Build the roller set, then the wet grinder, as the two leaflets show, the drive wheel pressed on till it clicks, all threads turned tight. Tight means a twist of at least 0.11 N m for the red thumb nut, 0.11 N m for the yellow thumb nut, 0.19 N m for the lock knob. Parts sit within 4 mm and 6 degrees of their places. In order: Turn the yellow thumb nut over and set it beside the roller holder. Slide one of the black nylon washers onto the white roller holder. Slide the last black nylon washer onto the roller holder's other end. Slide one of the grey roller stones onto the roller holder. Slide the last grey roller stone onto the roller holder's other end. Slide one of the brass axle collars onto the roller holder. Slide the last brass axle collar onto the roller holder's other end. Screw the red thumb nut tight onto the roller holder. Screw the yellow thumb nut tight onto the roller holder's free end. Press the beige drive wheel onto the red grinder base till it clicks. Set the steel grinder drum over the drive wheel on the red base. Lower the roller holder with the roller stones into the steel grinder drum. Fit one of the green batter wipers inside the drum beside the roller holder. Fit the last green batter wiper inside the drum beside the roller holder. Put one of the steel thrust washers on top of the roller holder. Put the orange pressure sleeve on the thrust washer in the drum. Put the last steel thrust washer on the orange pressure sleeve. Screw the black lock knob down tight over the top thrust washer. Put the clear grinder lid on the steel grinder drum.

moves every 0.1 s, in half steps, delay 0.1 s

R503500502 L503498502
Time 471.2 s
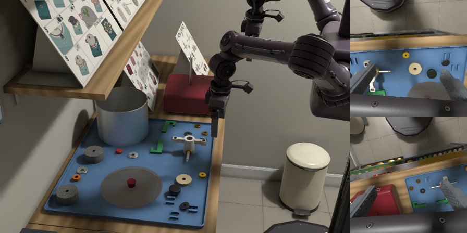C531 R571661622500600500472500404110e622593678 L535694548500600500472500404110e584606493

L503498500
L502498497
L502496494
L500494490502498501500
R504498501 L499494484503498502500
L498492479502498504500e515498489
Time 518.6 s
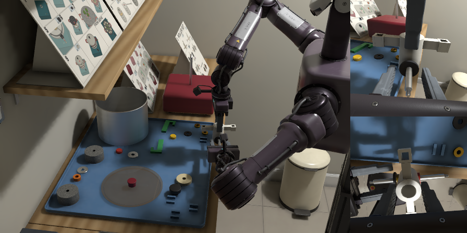C531 R541722590500600500497500600041e581617643 L541733582495518598600501505044e537676453

L505498442
L503498441
L503498451
L503498468
L502498484
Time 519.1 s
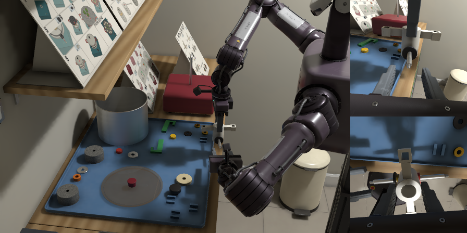C531 R541722590500600500497500600041e581617643 L542733568495518598600501505044e545671442

hold
hold
hold
hold
B500500496
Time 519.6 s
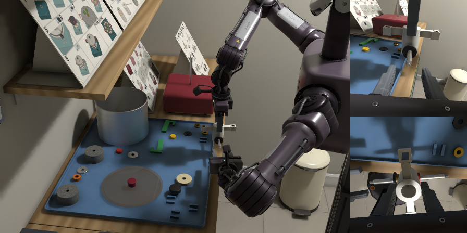C531 R541722590500600500497500600041e581617643 L542733566495518598600501505044e546670441

B500500485
B500500470
B499500455
B499499443
B500499436
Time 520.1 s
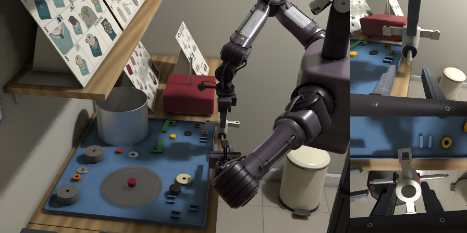C531 R547722599500600500508500600041e590617647 L545733576506518598600501494044e538670448

B500499433
B499500433
B499500438
B500500446
B500499458
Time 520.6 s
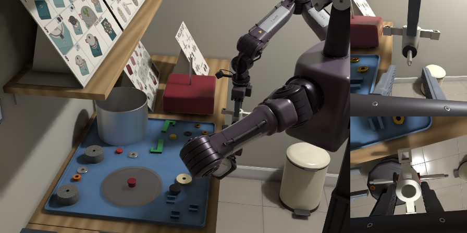C531 R564722619500600499532500595041e618617654 L557733596530518594595501469044e518670475

B500499473
B500500489
hold
hold
hold
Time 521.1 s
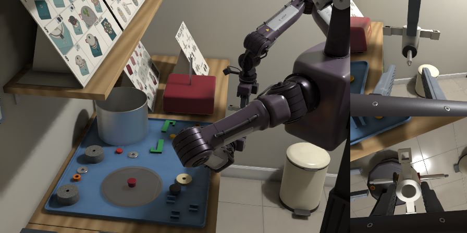C531 R570722623500600500539500592041e628617655 L561733601536518591593501463044e512670485

hold
hold
hold
hold
R503498500500510500500 L496496502495500507500
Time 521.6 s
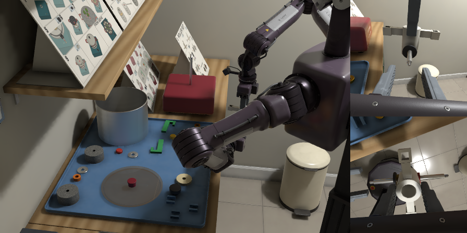C531 R570722623500600500539500592041e628617654 L561733601536518591593501463044e512670485

R503498500500522500500 L490492507489502512500
R503498500500540500500 L477484515479504522500
R503496500500558500500 L465480522470506532506
R503496500500572500500 L453478528461512541500
R503498500500582500500e500516507 L440480533456516545500
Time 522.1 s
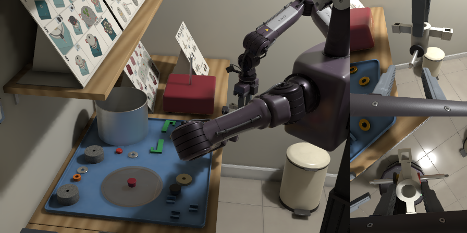C531 R570722623500600500564500577041e628620656 L555730604534537586591510460044e512663483

R502498501500586500500 L425488537455518546500
R502498501500586500500e499510504 L414500542452518547500e469440616
R503498500500586500500 L413516543450522543500e478438641
R504498498500586500500 L418530540448524539500e495444659
R504498501500586500500 L429544531447526536500e515454665
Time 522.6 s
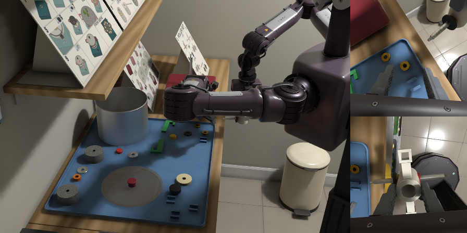C531 R570722623500600499600500498041e629623658 L531730616520584550572522434050e505648507

R504498501500586500500 L439548523448528535500
R504498498500586500500 L451546517452526530500
R502496497500586500500e499502502 L461542509458522521500
R502496497498586499500e498496499 L475532504470516515500
R502496497500586500500 L486518502481510509500
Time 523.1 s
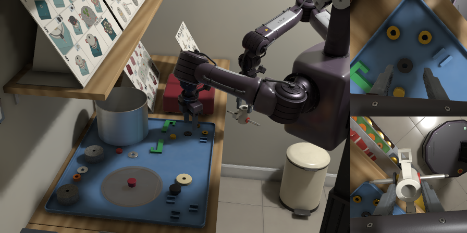C531 R570722623500600499566500425041e629627660 L515741622503600506551504414050e513640547

R501498496500588500500e499506502 L494508498492504504500
R500498497500586500500e498492496
R501498498500578500500
R501498498500566500500e499508502
R501498498500546500500
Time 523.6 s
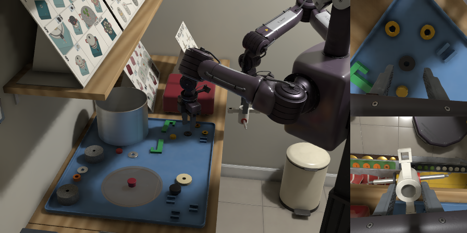C531 R570722623499600500494499400041e629627660 L514743622500600500548500412050e517640554

R501496498500528500500
R503496500500514500500
R501498498
R502498497
hold
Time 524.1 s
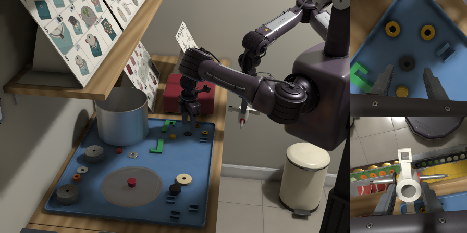C531 R570722623499600500475499403041e630628660 L514743622500600500548500412050e517640554

hold
hold
R500498497 L500498497
hold
L501498496
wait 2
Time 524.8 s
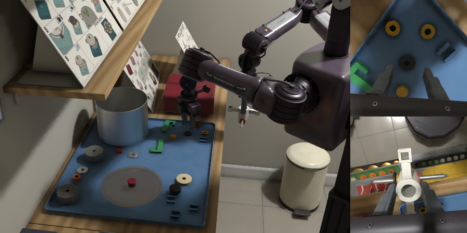C531 R570722623499600500475499403041e629628660 L514743622500600500548500412050e517640554

hold
L503504500
L502510501
L499522502
L499530502500502500500
L502528501
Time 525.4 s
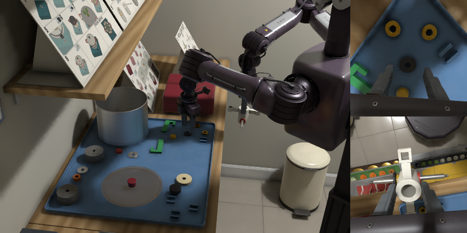C531 R570722623499600500475499403041e629629660 L514746622500600500548500412050e517642555

L502522501
L501514498
L502506497500500500460
L502500497500500500460
L502500497500500500460
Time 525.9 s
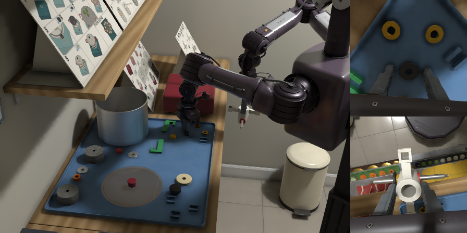C531 R570722623499600500475499403041e629629660 L513751623500600500548500412050e518646557

hold
L501498498499500502460
L501498498499500502467
L501498498500500500500
hold
